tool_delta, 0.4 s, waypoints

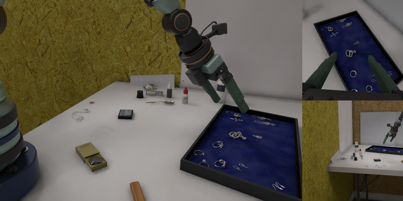R 189 185 492, 61 77 20, 42 -10 -90, 80. Camera 1038, 1 35 94, 100 -2 0

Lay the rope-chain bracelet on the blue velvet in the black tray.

R501500495500500500500
